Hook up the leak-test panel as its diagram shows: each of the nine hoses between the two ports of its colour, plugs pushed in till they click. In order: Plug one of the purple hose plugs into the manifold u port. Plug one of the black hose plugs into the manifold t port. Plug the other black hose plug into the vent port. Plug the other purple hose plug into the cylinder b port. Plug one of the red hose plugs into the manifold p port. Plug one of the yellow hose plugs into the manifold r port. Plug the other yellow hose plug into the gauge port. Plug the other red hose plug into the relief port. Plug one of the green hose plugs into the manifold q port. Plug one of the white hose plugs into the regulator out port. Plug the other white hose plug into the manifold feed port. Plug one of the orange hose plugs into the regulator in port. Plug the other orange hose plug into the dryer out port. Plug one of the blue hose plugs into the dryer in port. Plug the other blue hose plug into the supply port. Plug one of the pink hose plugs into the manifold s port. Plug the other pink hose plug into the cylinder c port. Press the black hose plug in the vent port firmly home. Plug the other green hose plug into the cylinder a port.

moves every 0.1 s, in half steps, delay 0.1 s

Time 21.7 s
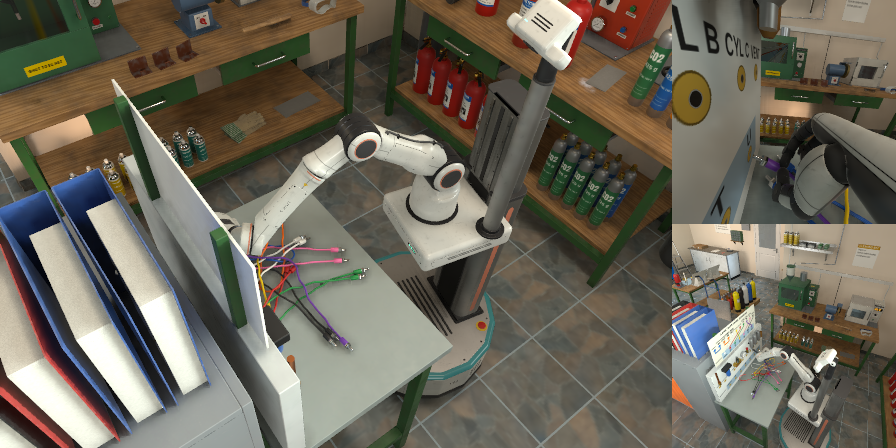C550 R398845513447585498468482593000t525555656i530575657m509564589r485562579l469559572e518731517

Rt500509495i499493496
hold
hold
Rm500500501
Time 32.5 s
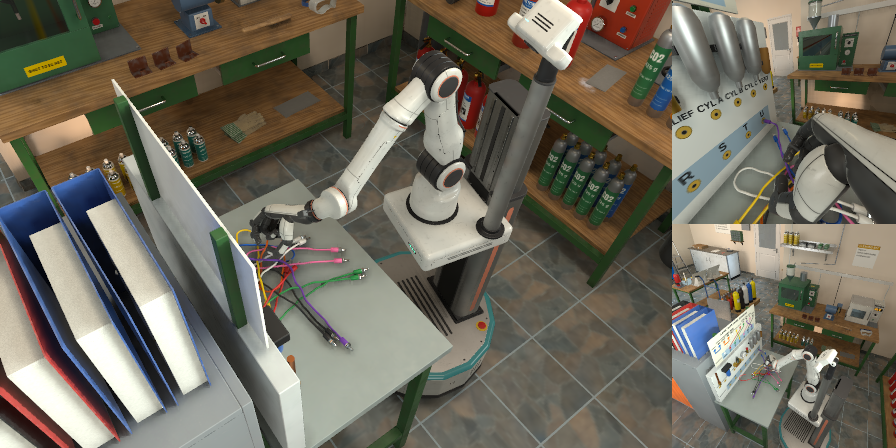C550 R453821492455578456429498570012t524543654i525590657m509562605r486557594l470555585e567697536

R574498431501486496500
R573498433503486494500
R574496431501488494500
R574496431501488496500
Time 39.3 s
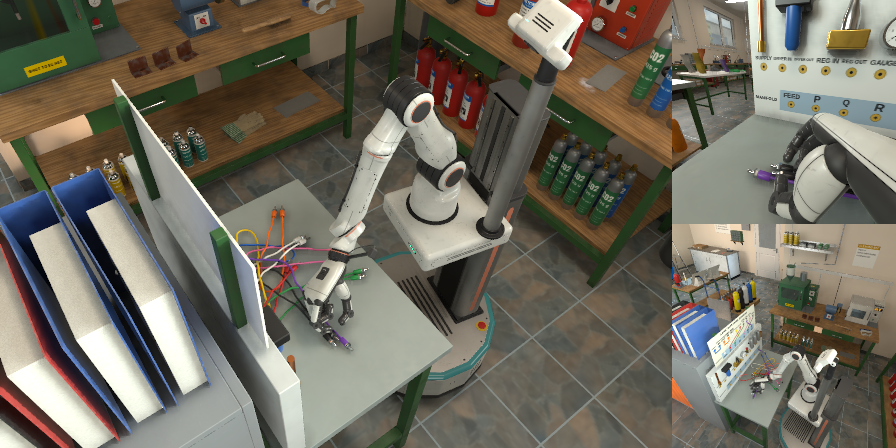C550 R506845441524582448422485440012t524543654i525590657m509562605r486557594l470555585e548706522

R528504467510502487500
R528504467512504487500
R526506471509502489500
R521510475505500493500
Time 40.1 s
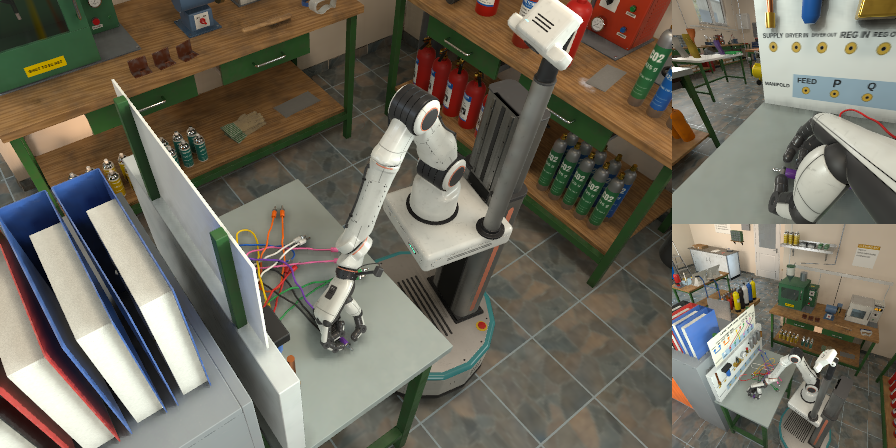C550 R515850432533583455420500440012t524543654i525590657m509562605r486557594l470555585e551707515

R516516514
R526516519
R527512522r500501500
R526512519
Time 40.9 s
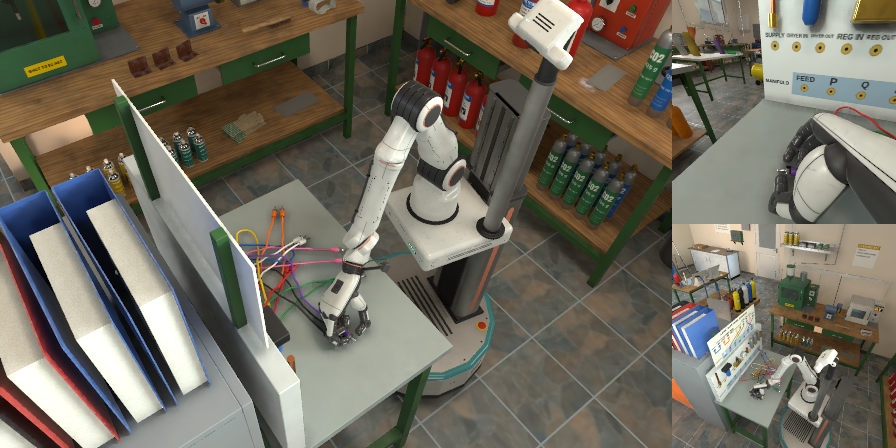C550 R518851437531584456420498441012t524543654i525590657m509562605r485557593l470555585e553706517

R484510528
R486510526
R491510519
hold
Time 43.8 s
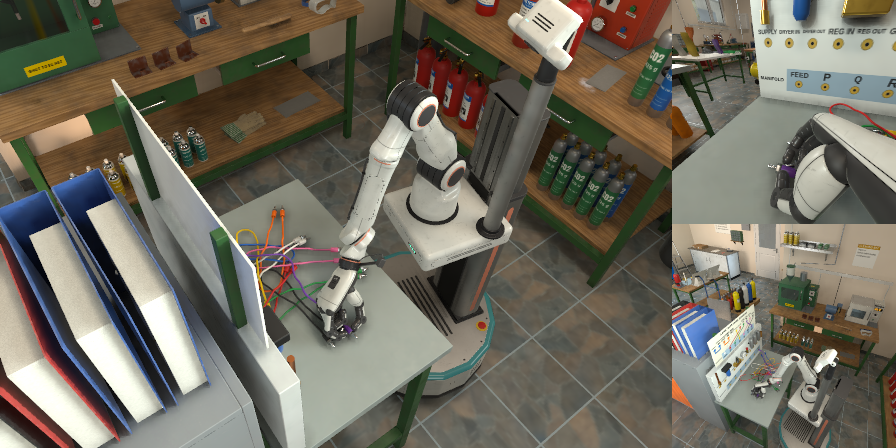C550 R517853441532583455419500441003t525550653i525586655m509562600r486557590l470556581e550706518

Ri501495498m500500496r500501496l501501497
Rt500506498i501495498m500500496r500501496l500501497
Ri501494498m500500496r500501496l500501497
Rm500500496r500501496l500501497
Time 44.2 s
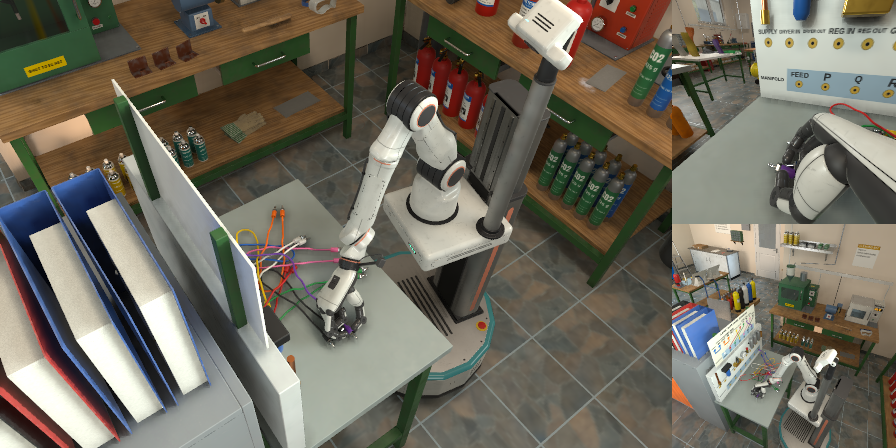C550 R517853441532583455419500441003t526550654i526586655m509562594r486558585l470558577e550707518

Rm500501496r500501496l500501497
Rt500507498r500501496l500501497
Rm500502498r499501497l500501498
Rt499507498i501494498r499502498
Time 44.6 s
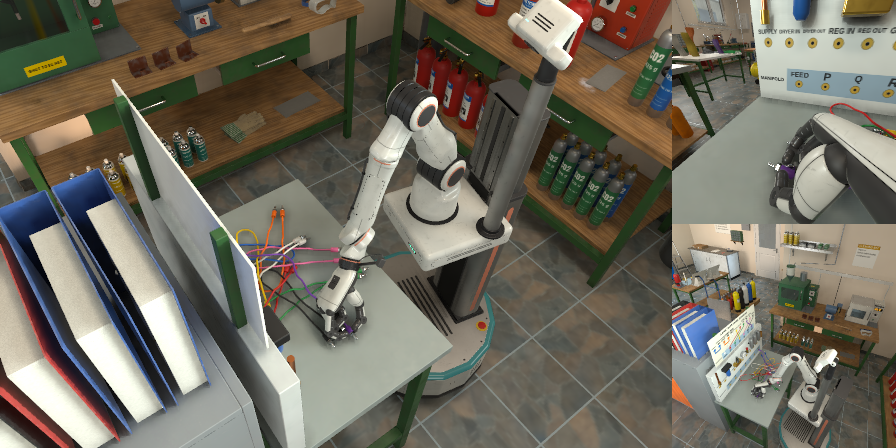C550 R517853441533583455419500441003t526550654i526585656m509563590r486560581l469559573e550707518

Rm500501499
hold
Rt499507497i501493497r500500499
hold
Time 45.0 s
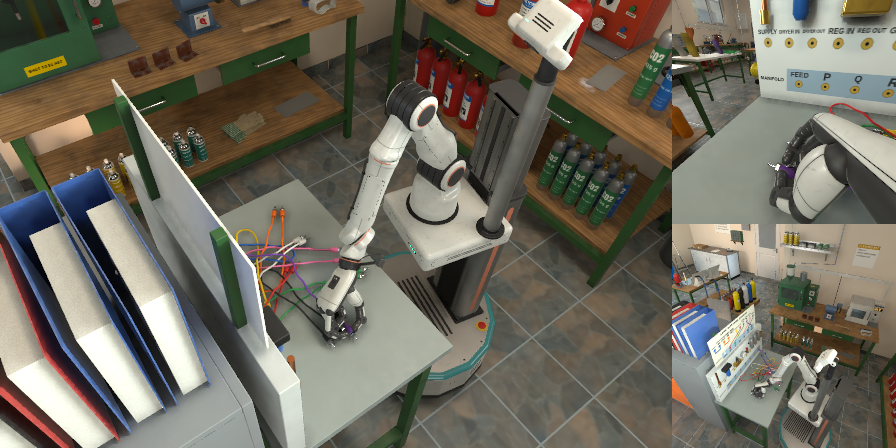C550 R517853441533583455419500441004t526550654i526585656m509564589r486561580l469559572e550707518

hold
hold
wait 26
R506498501
R515490496
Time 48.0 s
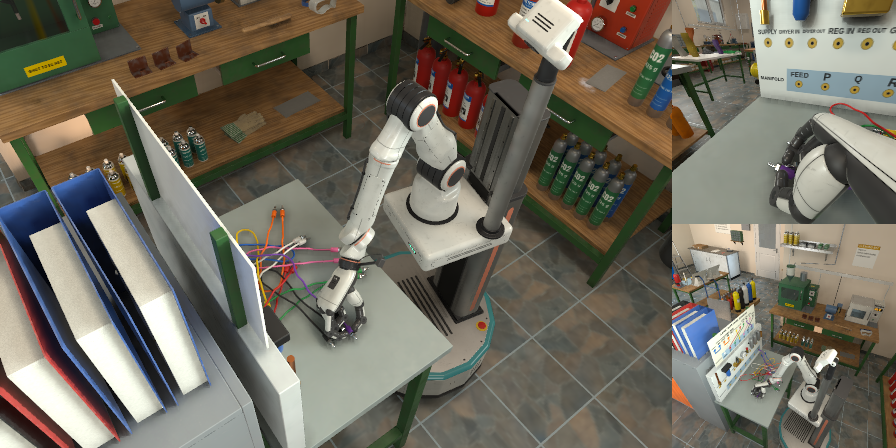C550 R517853441533583455419500441004t526550654i526585656m509564589r486561580l469559572e550707518

R524486489
R530488486t500506498
R537492481
R541498479i501495498
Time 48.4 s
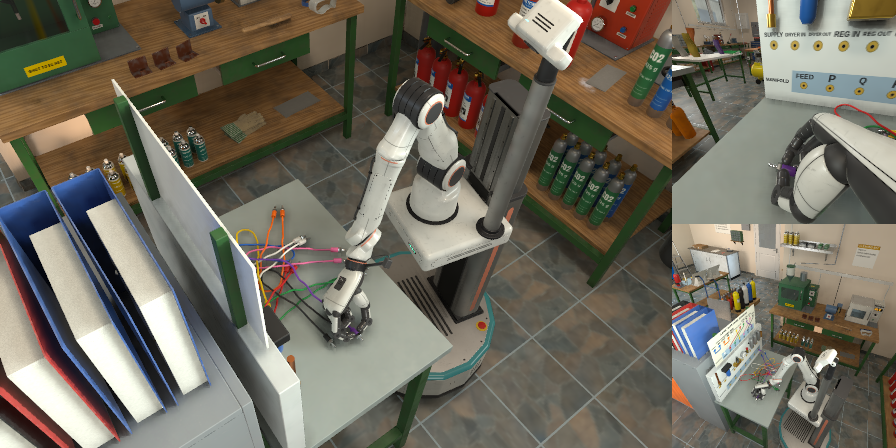C550 R522851439533583455419500441000t525552654i526583655m509564589r486561580l469559572e554705519

R537506483t501506498i501494498
R528512487
R515512492
hold
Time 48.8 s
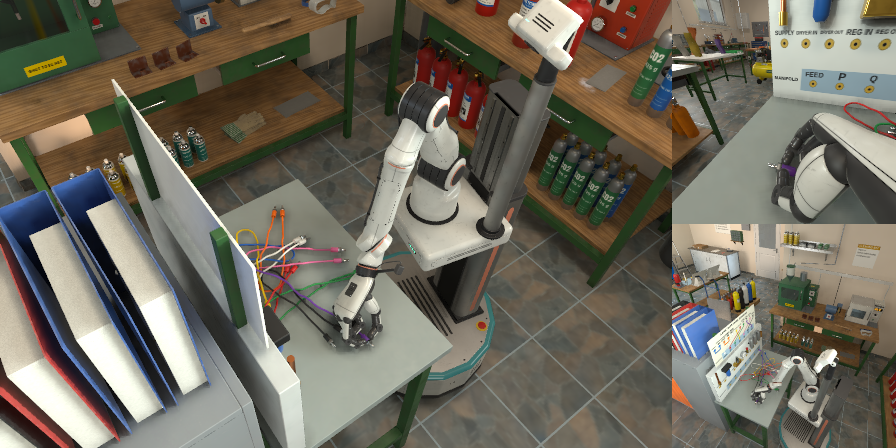C550 R529852435533583455419500441000t525553654i526583656m509564589r486561580l469559572e557705515

hold
hold
Rt501507497i501493497
Rt501505498i501495498m500499502r500499501l501499502
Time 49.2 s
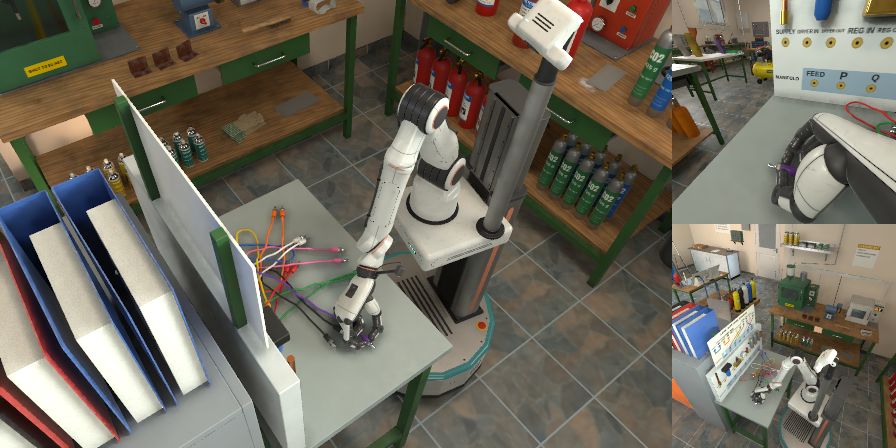C550 R529853434533583455419500441000t525553654i526583656m509564589r486561580l469559572e557706514

Rt500498499i500501499m500499508r500498506
Rt500492501i499506500m500498515r500497511l501498506
Rt500491501i499507500r500498506l501497510
Rt500492501i499506501m500500508r500499504l501498509
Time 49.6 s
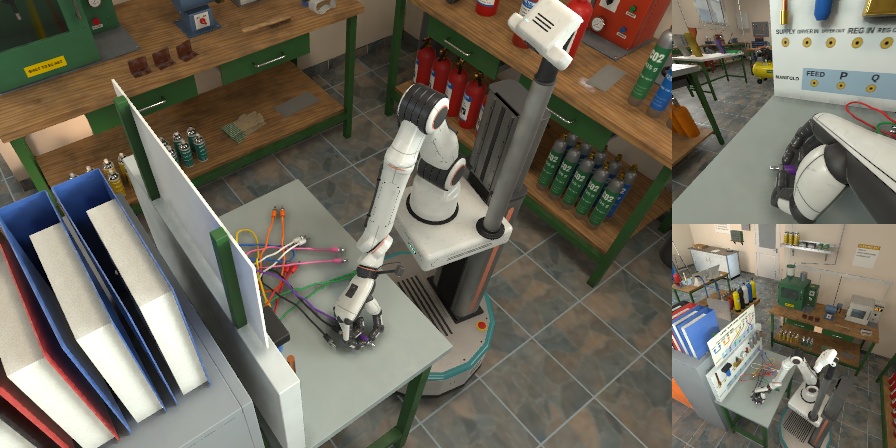C550 R529853434533583455419500441005t524548654i525586656m509562600r486558588l469557577e556706514

Rt500497500r500500505
Rr500499506l500500502
Rr500500507
Ri500499500r500500505
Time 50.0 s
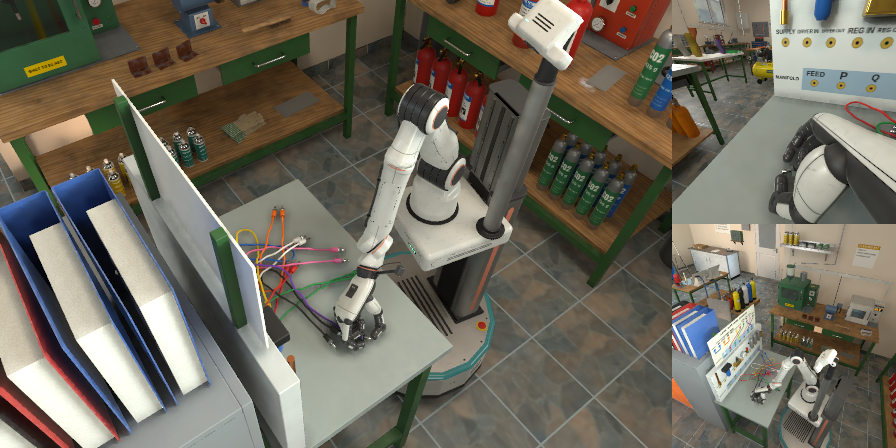C550 R530853434533583455419500441012t524543654i525590657m509562605r486557594l470556584e556706514

hold
R502494502500496500500m499500501
R500490502500490500500
R498486500498484500500r500500499
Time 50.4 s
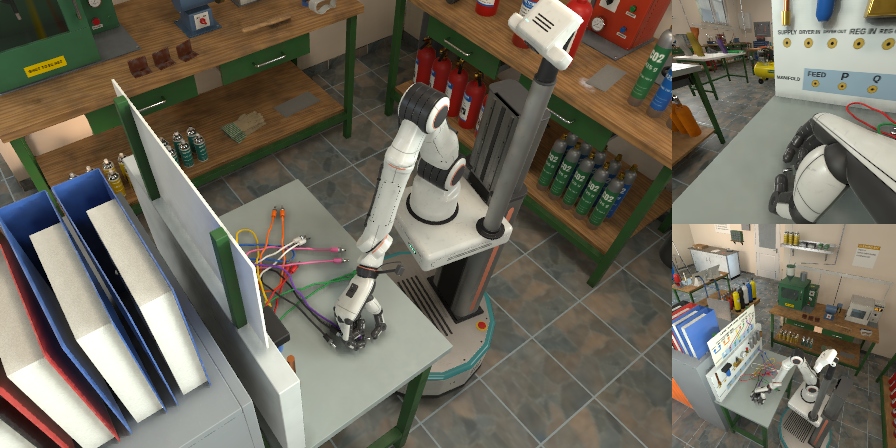C550 R530852435534583456420500439011t524543654i525590657m509562605r486557598l470556584e557705515

R500484500498480500500r500500497
R500482502500476500500
R498480502500474500500r500500497
R496482501500474500500
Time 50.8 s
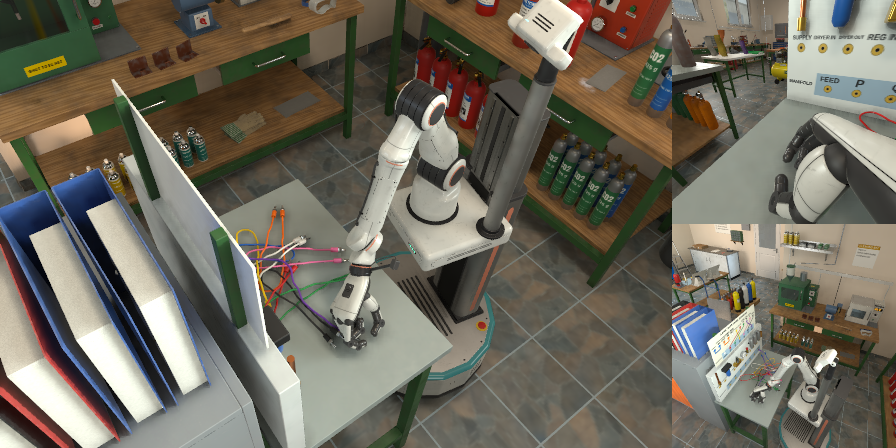C550 R530849435540583462431500427011t524543654i525590657m508562606r486557595l470556584e555705517

R496482503500474498500
R487484510500480498500
R473488521500486500500
R460492527
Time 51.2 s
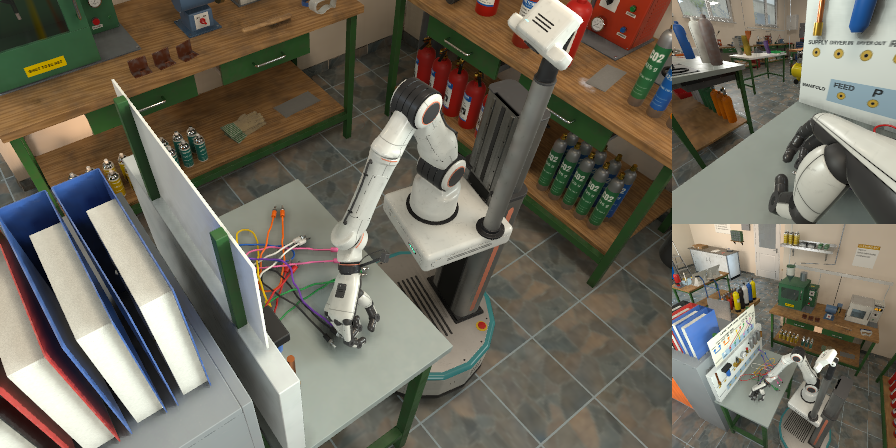C550 R528846436546583469444500417011t524543654i525590657m508562606r486557594l470556584e553705519

R451494532
R453498532
R464500528
R478500517
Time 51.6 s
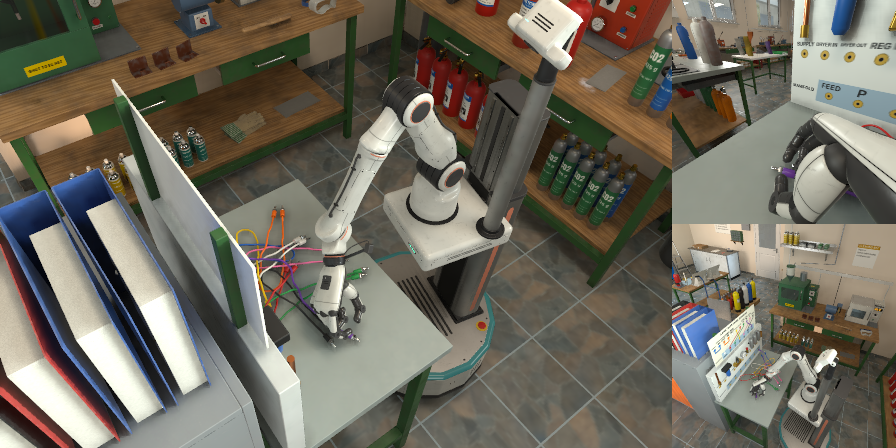C550 R518845443547583470446500416011t524543654i525590657m508562606r486557594l470556584e548706522

hold
hold
hold
hold
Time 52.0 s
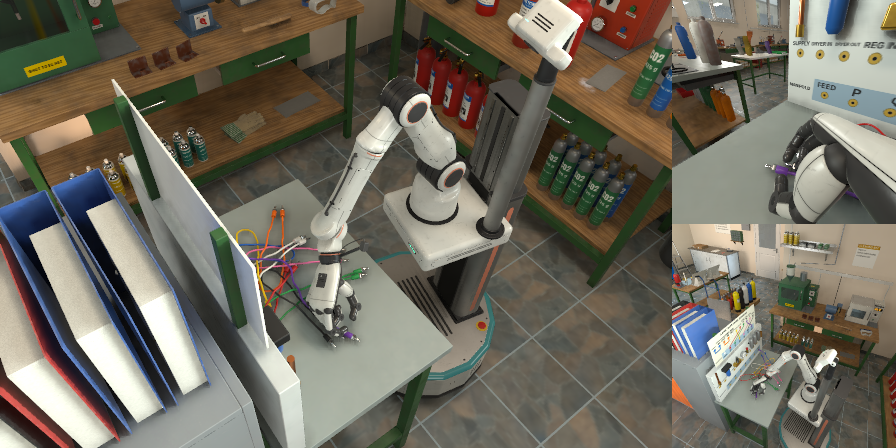C550 R516845444547583470446500416011t524543654i525590657m508562606r486557594l470556584e547707523

R502474502
R500450502
R491434507500506500500
R476432515500514500500
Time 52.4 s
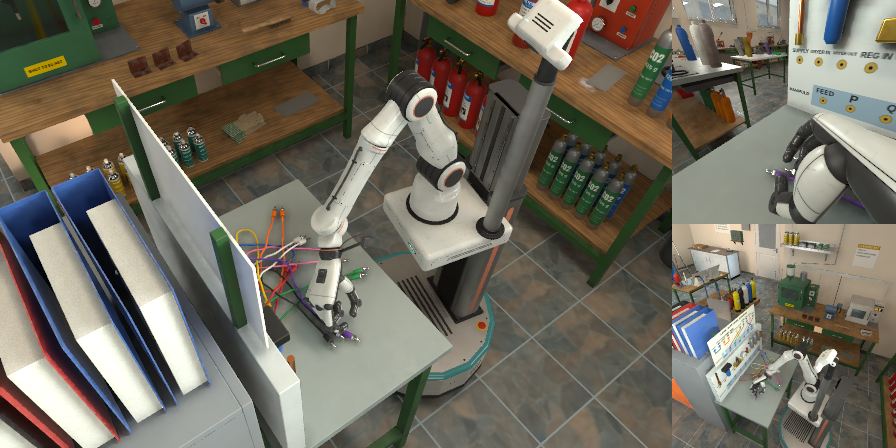C550 R516838444546583469445500417011t524543654i525590657m508562606r486557594l470556584e550704525

R450452528500520500500
R427482537500522498500
R423508536500520498500
R434526530500518500500
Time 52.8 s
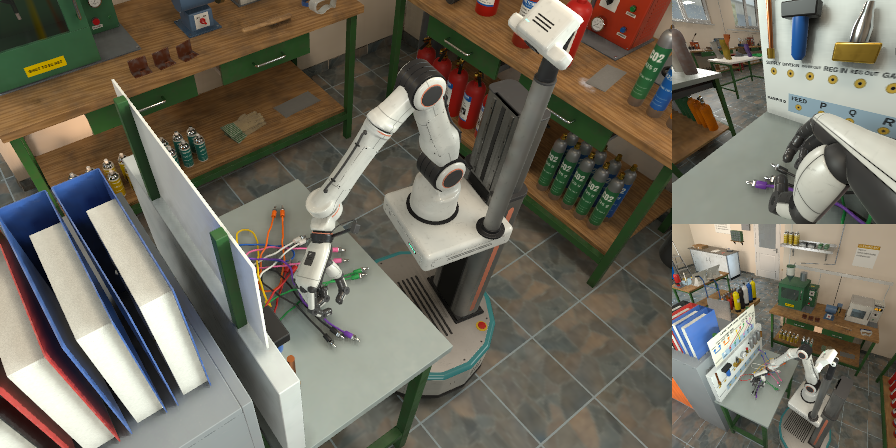C550 R503830450541583462433500426011t524543654i525590657m508562606r486557594l470556584e556701531

R466544514
R492556499500504502500
R507556493
R509542495
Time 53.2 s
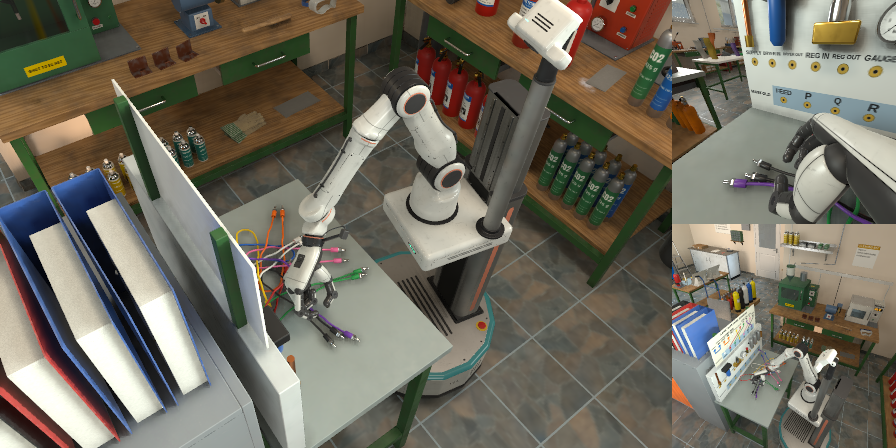C550 R496840451539583460428500430011t524543654i525590657m508562606r486557594l470556584e547705529

R506522497
R504506501
hold
hold
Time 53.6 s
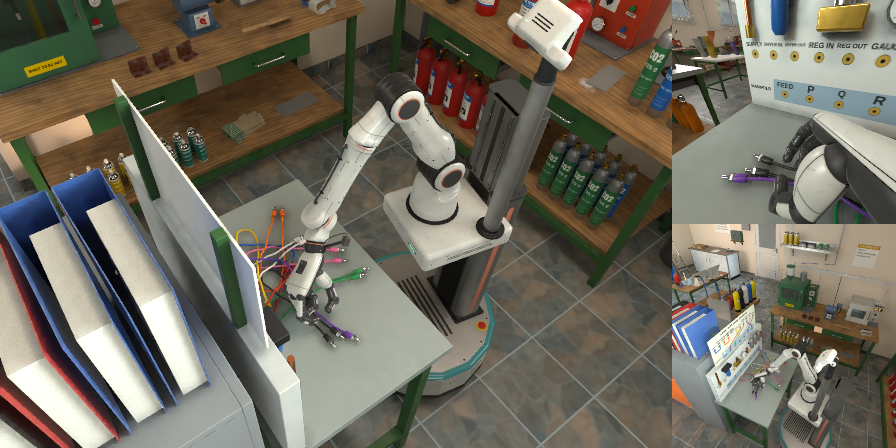C550 R497845451539583460428500431011t524543654i525590657m508562606r486557594l470556584e543707527

hold
R509506493500502500500t500505500i500495500
R518516484500506500500
R522520483t500499500i500499499
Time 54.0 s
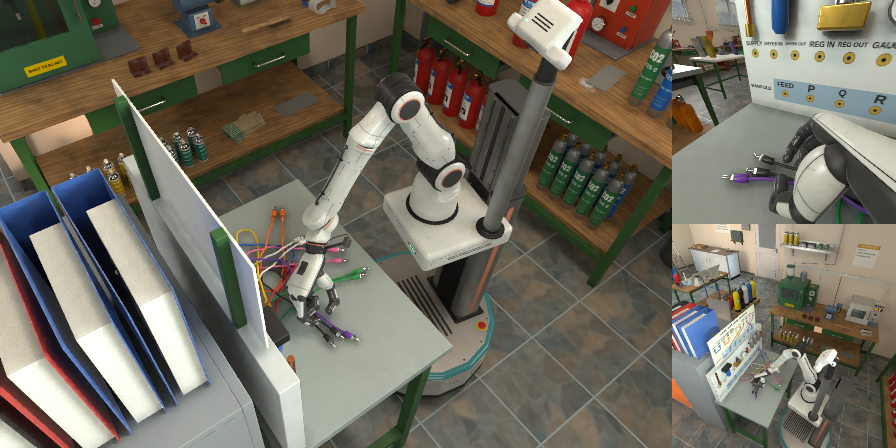C550 R498846449538583459427500432008t524546655i525588657m508562606r486557594l470556584e543707526

R518520488500504500500t500501499i500497498m500500499r500500499l501500499
R509518495t500500501i500498500m501500500r499500500l501500500
R506518497t500501500i500499500r499500500
R502518498t500503499i500496499m500500498r500500498l500500499
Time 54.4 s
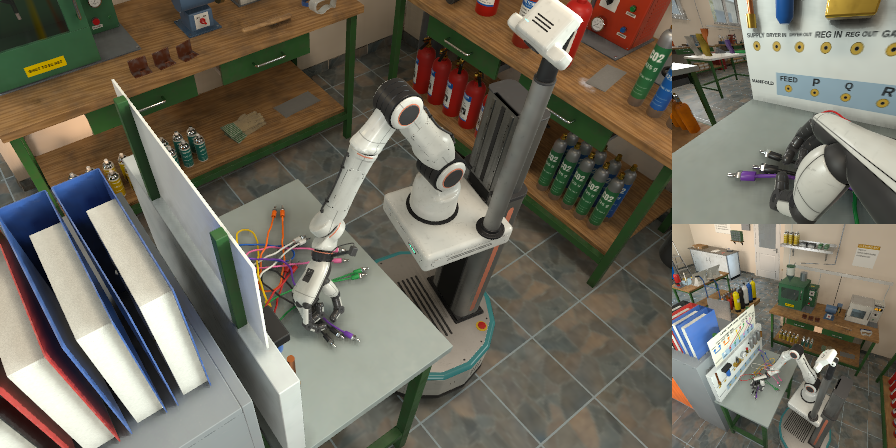C550 R501851447537583459425500433005t524547655i525585657m509562605r486557594l470556584e542709523

R502516500t500501499i500499499m499500500r501500500l500500501
R502508502t500503499i500497499m500500499r500500498l500500499
Rt500500501i500502501m500500502r500500501l500500501
Rl501500501
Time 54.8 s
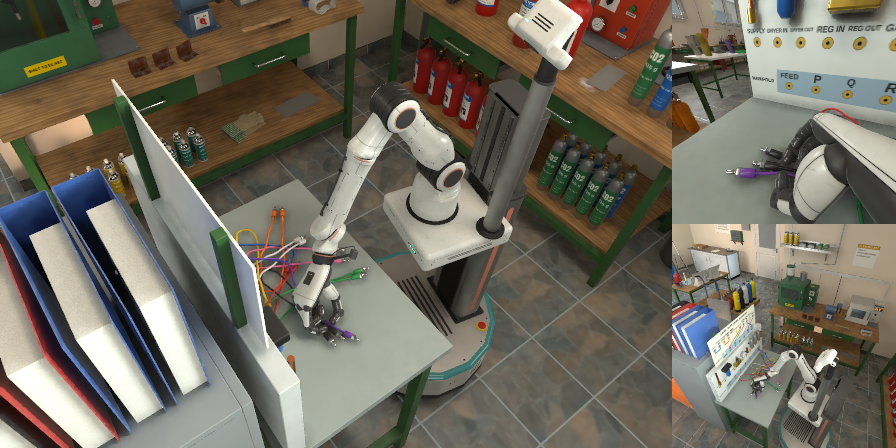C550 R501853446537583459426500433002t525549654i526583655m509561604r486557593l470556583e540711522

Rr500500502l501500502
Ri499501501
Rt500504500i500497501
Rt500505500i500496501
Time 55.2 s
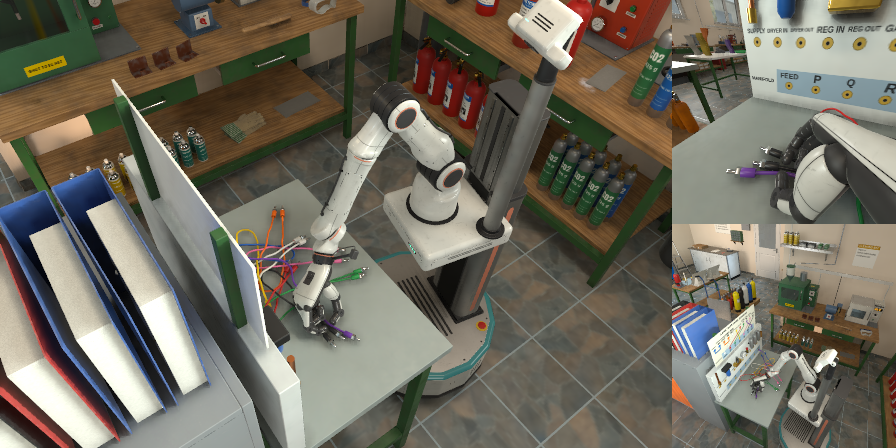C550 R501853446537583459425500433003t525549655i525585656m509561605r486557594l470555585e540710522

Ri501495500
Rt500504500i501495500
Ri501495500
Rt500504500i499500500r500500499
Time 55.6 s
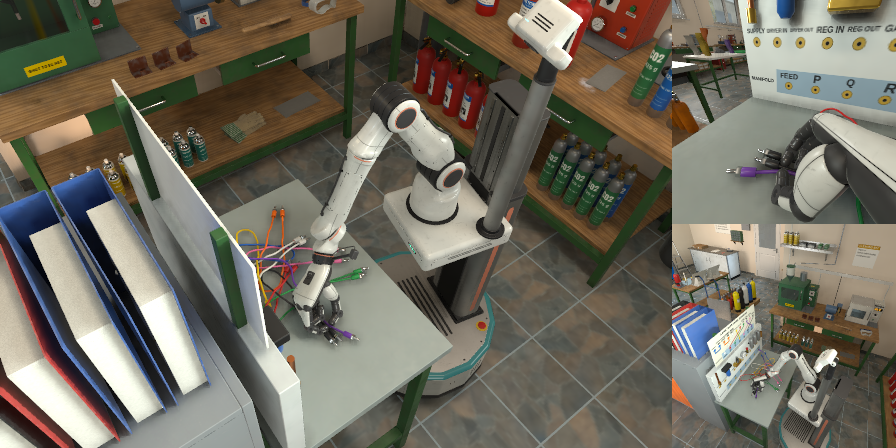C550 R501853446537583458425500434000t525553655i526581657m509561605r486557594l470555585e540710522

Rt500500499i500499499
Rt500504497i500495497m500500499l500500499
Rt500502499i500499500m500501500
Rt500501499
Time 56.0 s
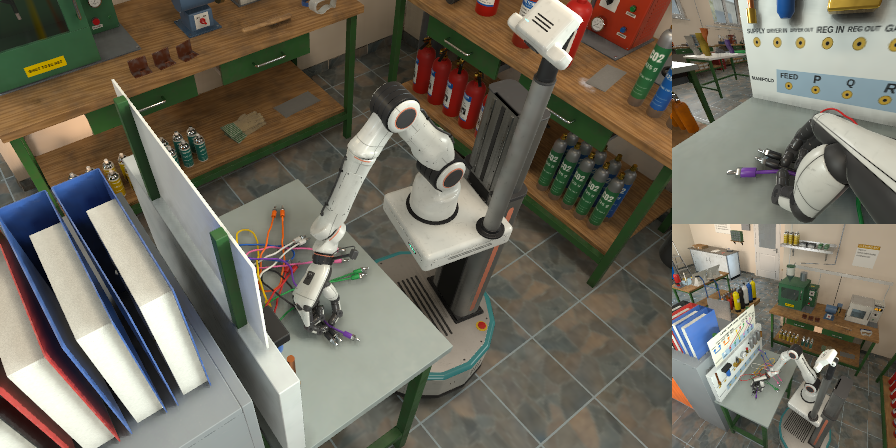C550 R501853446537583458425500433000t524553655i526580657m509562605r486557594l470556584e540710522

Rt501506497i501495497m500500499r500500498l500500499
Rt501512494i502489494m500499495r500500496l500500496
Rt502516492i503485492r500500496l501501496
Rm500500495r500500496l501501496
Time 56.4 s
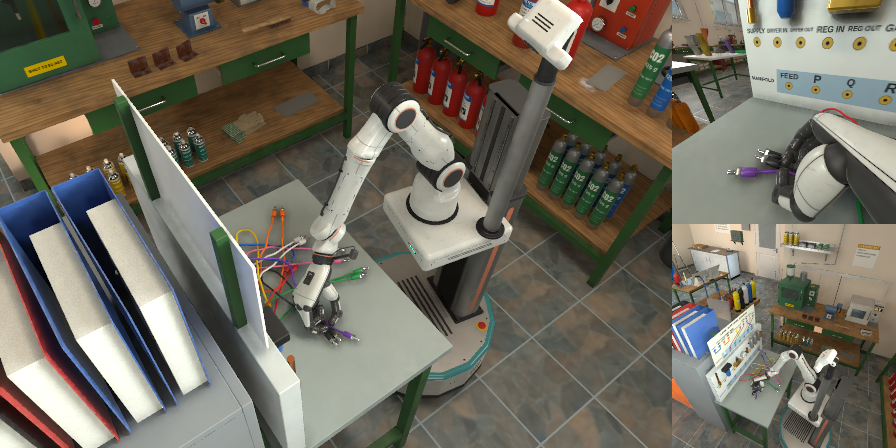C550 R501853446537583458425500433000t525554655i526580656m509562602r486557591l469556582e540711522

Rm500500495r500500496l501501497
Rr500501496l501501497
Rt502515492m500500496r500501496l501501497
R502494500m500500496r500501496l500501497
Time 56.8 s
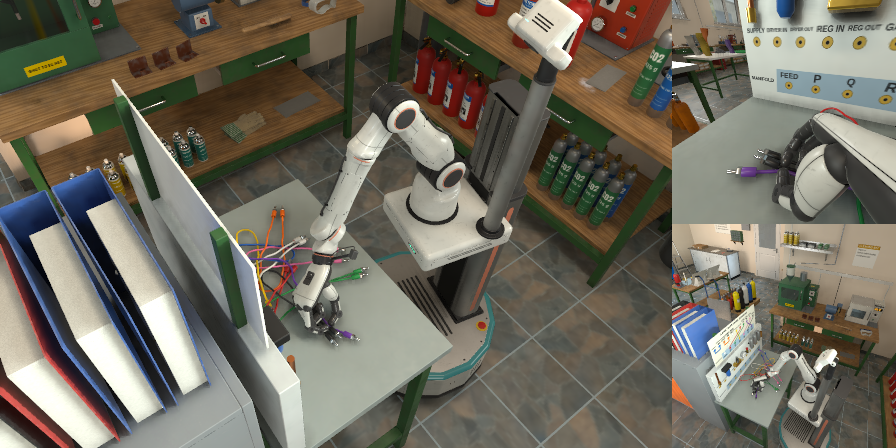C550 R501853446537583458425500433000t524554655i527578655m509561596r486557586l470557577e540711522

R502480502t501502499i498502502m500500507r500500506l500498506
R502468502t501507497i499498500l500498507
R502464502t503512494i501493497m500501503r499501503l500499503
R502470500t503516492i502488494m500500496r500500496l501501497
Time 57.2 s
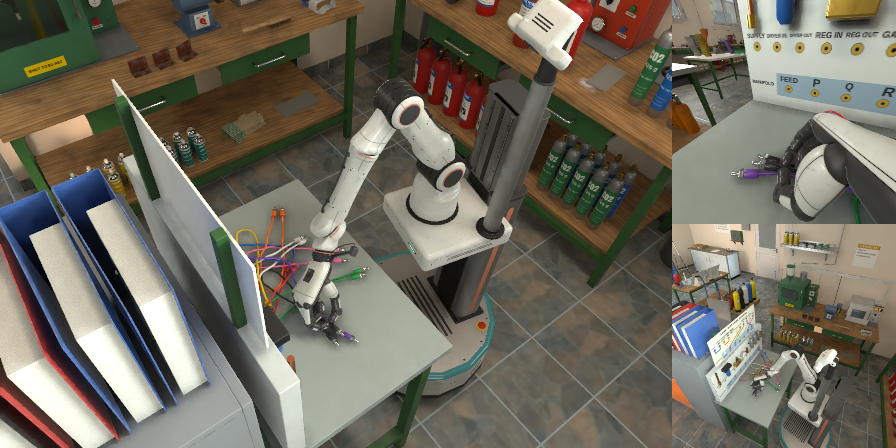C550 R501849446537583458425500434000t523556655i526577655m509561602r486557591l470556582e543709523

R502484502r500500496
Rt503515492i502488494m500500496r500501496l501501497
Rm500500496r500501496l500501497
Rm500500496l500501497
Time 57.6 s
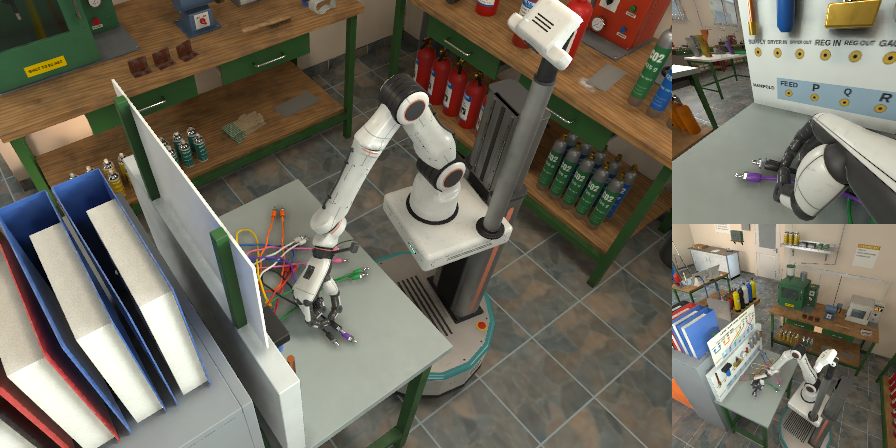C550 R502846446537583458425500433000t523556655i526576655m509562596r486558586l470557577e546707525

Rm500500496r499501496l500501497
Rm500501497l500501497
Rm500501497r499501497
Rm500502498r500502498l500501498
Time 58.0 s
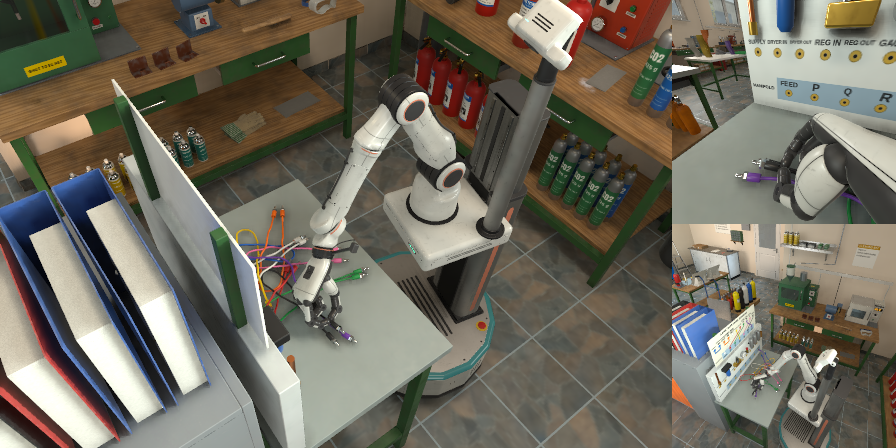C550 R502846446537583458425500433000t523556655i526576655m509562591r486559581l469559573e546707525

hold
Rr500502499
hold
R500488500500498502500
R500474502497498506500
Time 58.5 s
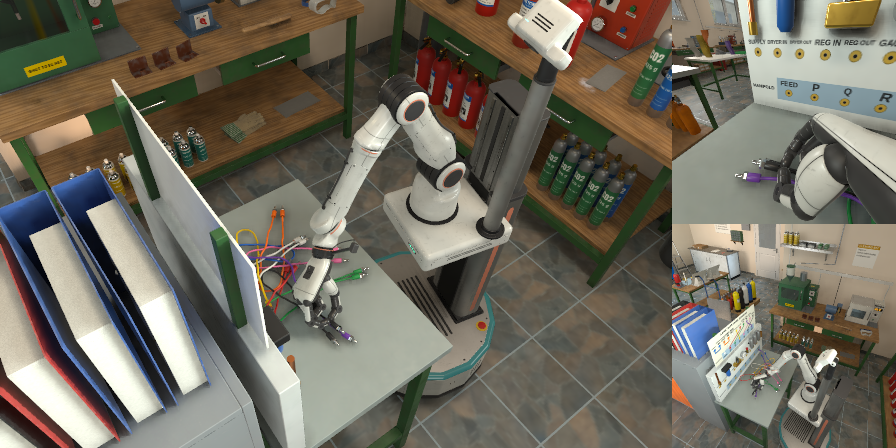C550 R502846446537583458425500433000t523556655i526576655m510564589r486561579l469559572e546707525

R502460502498494514500
R504452503498490518500
R502450502499486522500
R500452502501482526500
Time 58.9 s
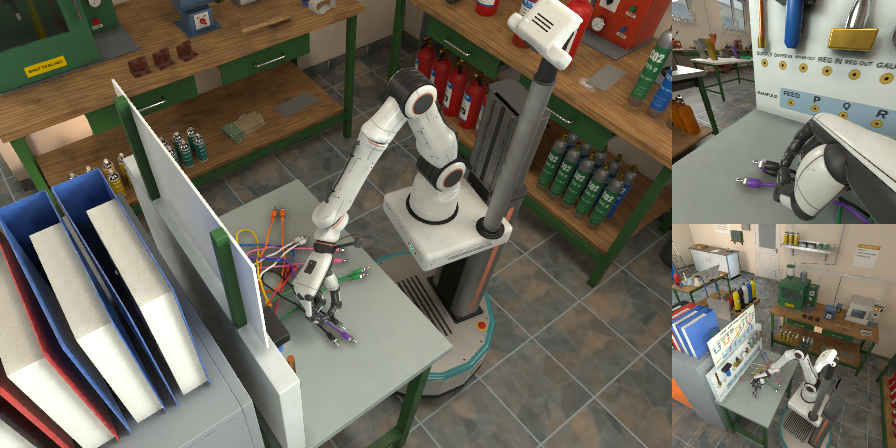C550 R501839446532585459429493430000t523556655i526576655m510564589r486561579l469559572e552703528

R502456500502478529500
R502460500502478529500
R502466500502478529500
R502468500505478527500
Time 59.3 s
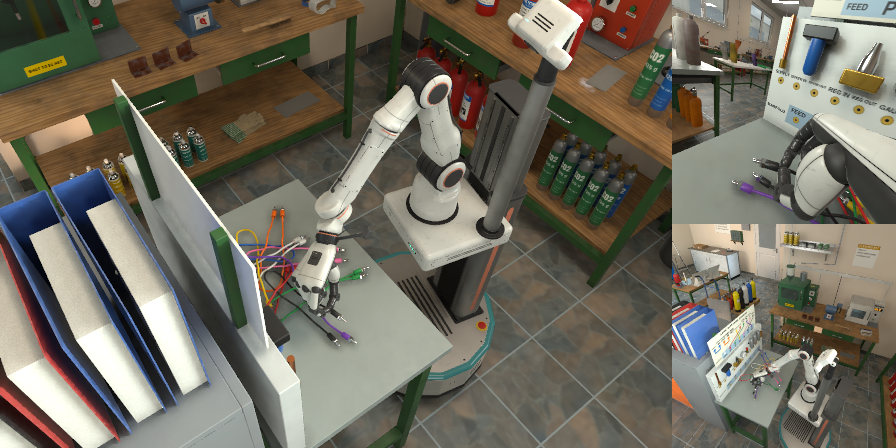C550 R500829447518591464443479420000t523556655i526576655m510564589r486561579l469559572e560699532

R502470500505478527500
R502470502504478529500
R502470502504478529500
R502472500505480527500
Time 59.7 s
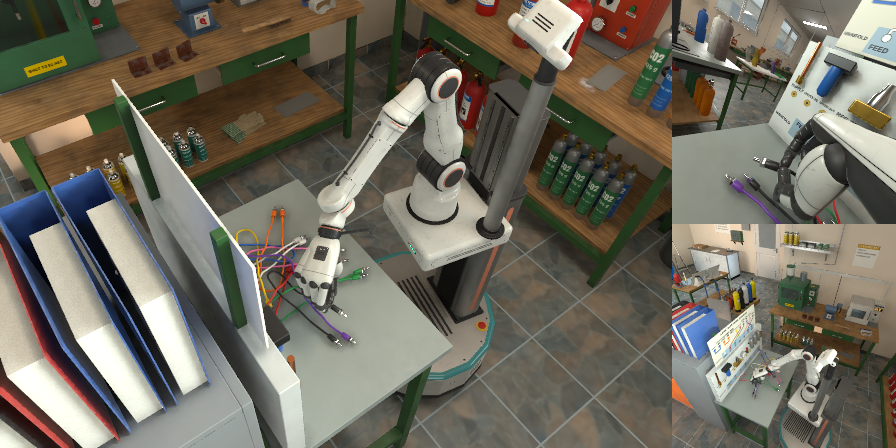C550 R500823447503595469463472411000t523556655i526576655m510564589r486561579l469559572e566697535

R502472500504480529500
R502472500504478529500
R502472502505478527500
R502472502505480527500
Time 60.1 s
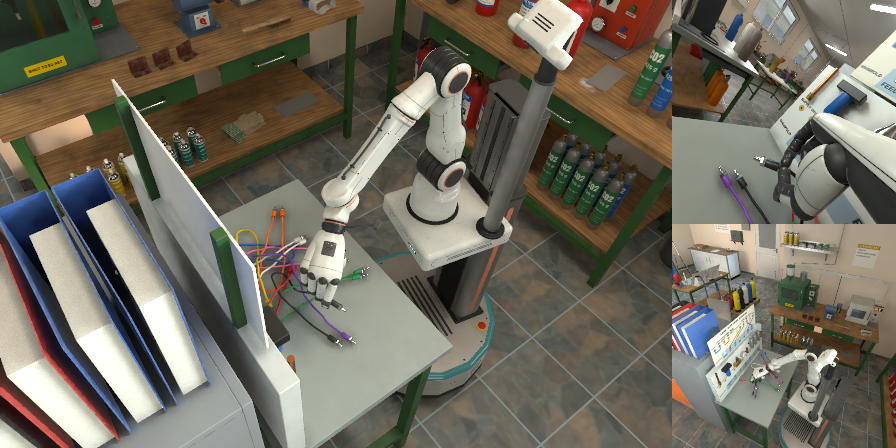C550 R499817447486595471485469406000t524556655i526576655m510564589r486561579l469559572e572696538

R502472502504480529500
R504472503504480529500t503516492
R502472502506480529500
R502472502507480527500
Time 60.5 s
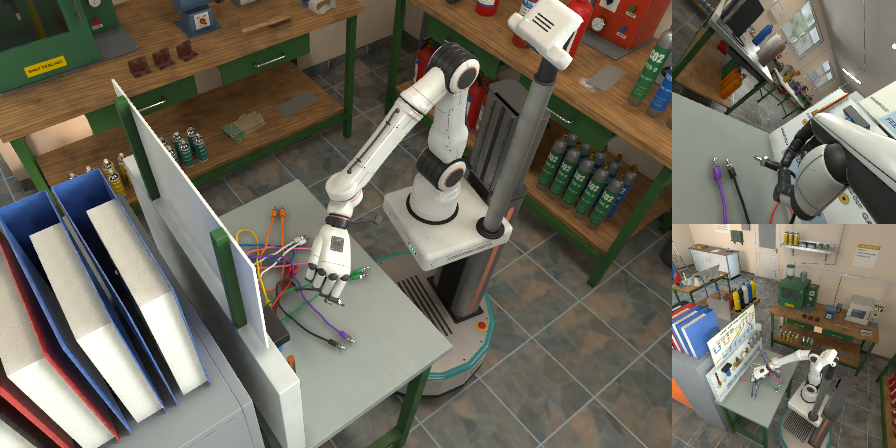C550 R498811447470591471506471404000t524556655i526576655m510564589r486561579l469559572e578695542

R502472500506480529500t503516491i503487493
R502474500506480529500
R502472502506480529500
R502472502504480529500
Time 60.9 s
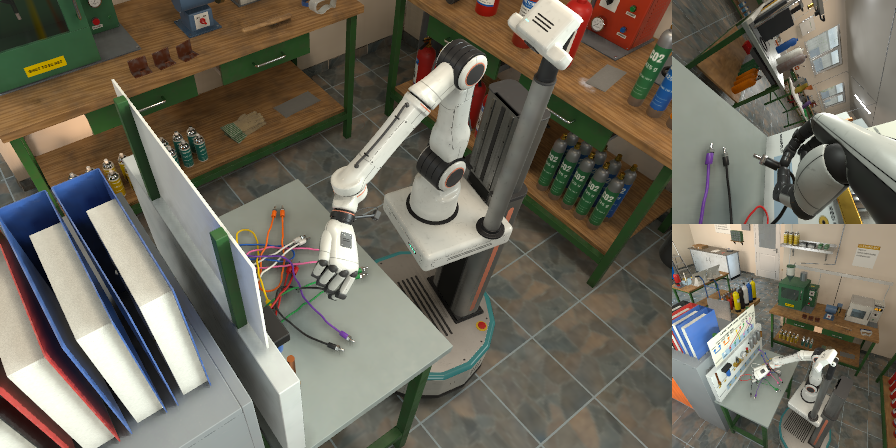C550 R498805447455584469526480406000t525557655i529577656m510564589r486561579l469559572e583695545

R502472502504480529500
R502474502507480527500
R502472502506480529500
R502472502506482529500
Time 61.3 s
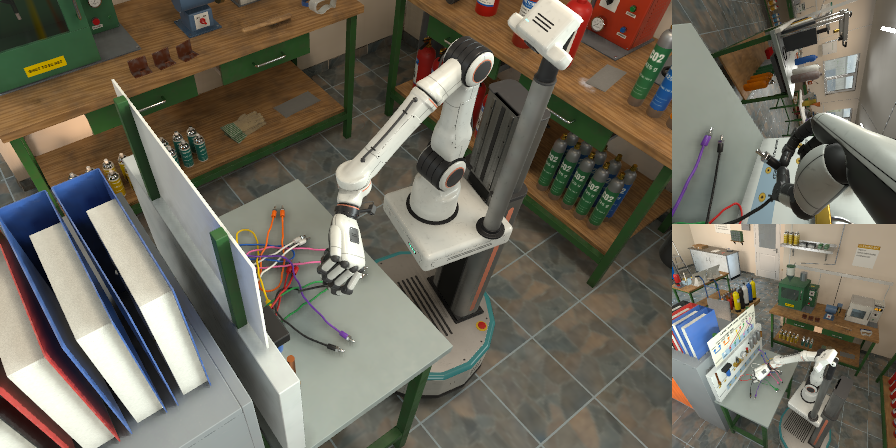C550 R498798447442573464544492411000t525557655i529577656m510564589r486561579l469559572e587695548

R502474502506482529500
R502474502506482529500
R502472502506482529500
R502472502506482529500
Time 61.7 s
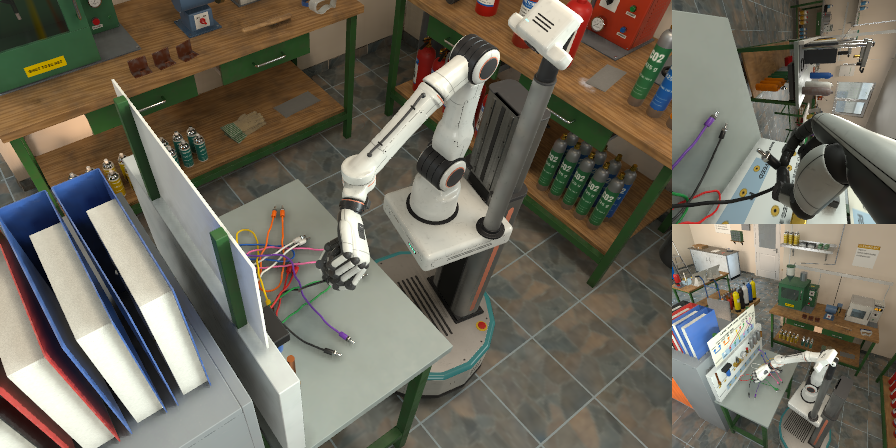C550 R497792446432561459557507418000t526557655i529577656m510564589r486561579l469559572e592695552

R499472504508482529500
R499474504508482529500
R500472502506482531500
R502472502506482529500
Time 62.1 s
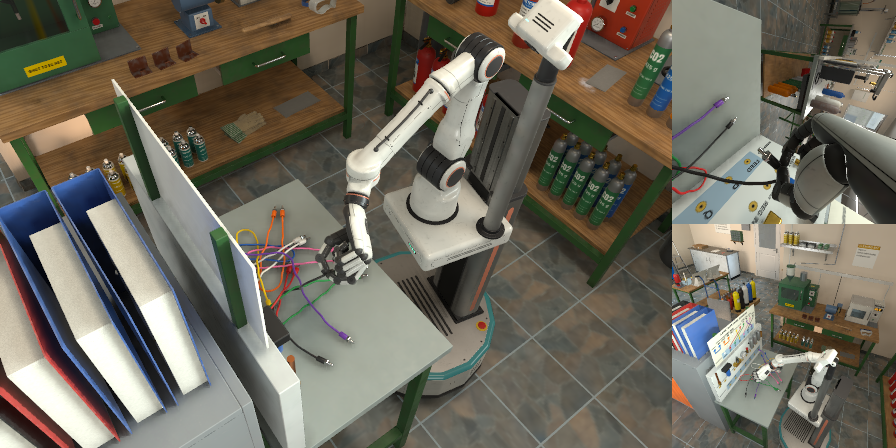C550 R497785446426547451564526428000t526557655i529577656m510564589r486561579l469559572e596696555

R502472502508482529500
R500472502508484531500
R500472502508484531500
R499472504508484529500
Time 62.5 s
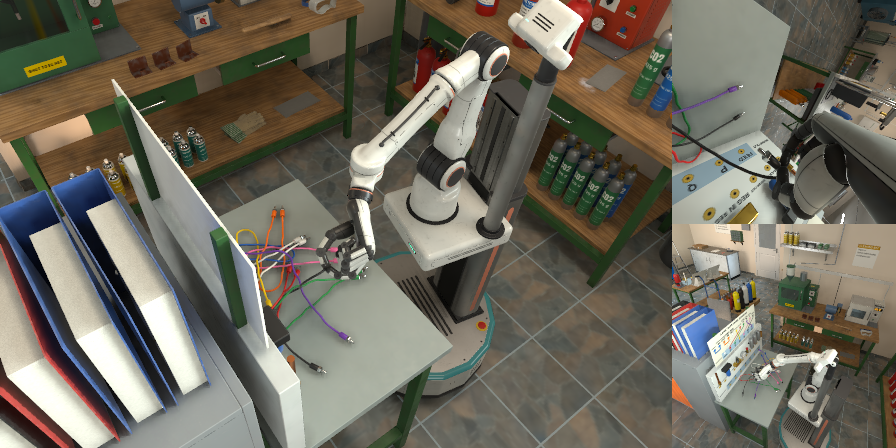C550 R497778446424532443565545439000t526557655i529577656m510564589r486561579l469559572e600697558

R499472504508484531500
R500472502508484531500
R500472502508484531500
R498472502508484529500
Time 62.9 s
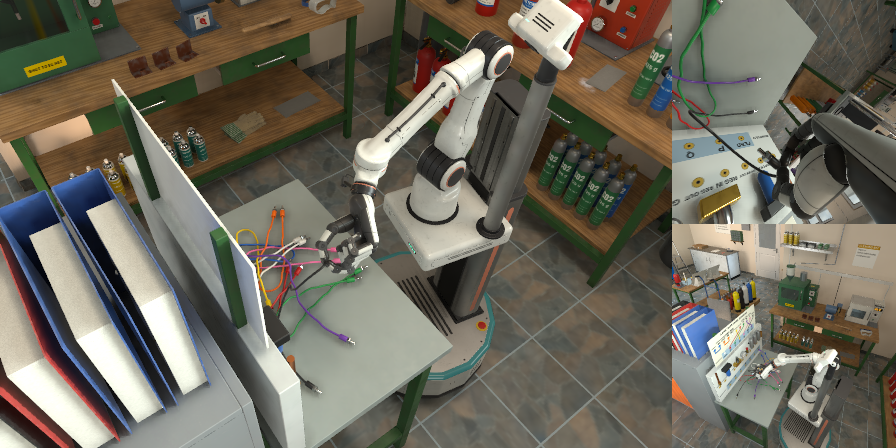C550 R497772446426518435559563450000t526557655i529577656m510564589r486561579l469559572e603698560

R499472504508484529500
R499472504508484531500
R499472504510486532500
R498472502510486532500
